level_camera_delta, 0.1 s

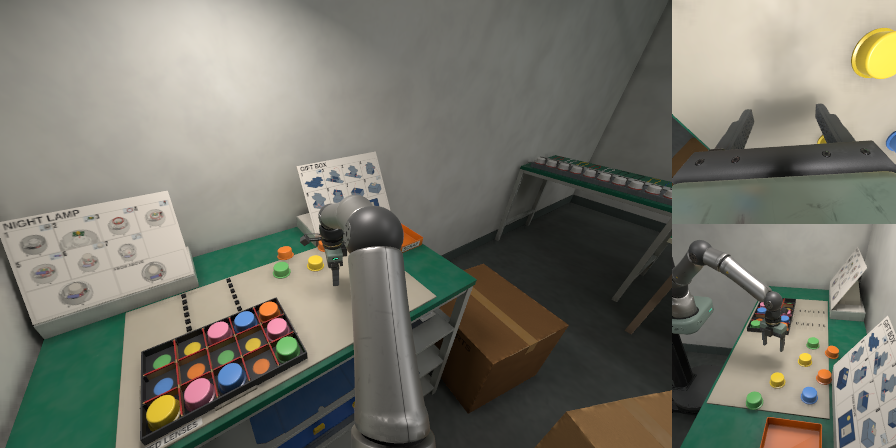R -8 623 707, 3 100 0, -16 0 99, 80. Base. Camera 708, 0 52 86, 100 0 0

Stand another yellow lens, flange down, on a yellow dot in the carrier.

R534500537501491499500
